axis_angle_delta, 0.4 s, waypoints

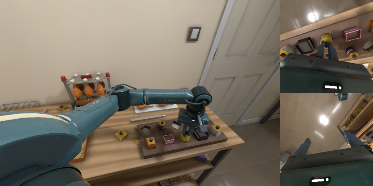R 330 -399 330, 0 0 -100, 0 100 0, 110. L 494 51 78, 0 0 -100, -27 96 0, 13. Base. Head 34 34. Camera 102 50 524, 68 46 -57, 56 -83 0

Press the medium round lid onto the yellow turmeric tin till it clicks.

right position: 0.0 0.0 0.0
left position: 0.0 0.0 -1.9; rotation: 0.13 0.99 0.06 0.8; gripper: 0.0
base: 0.0 0.0 0.0
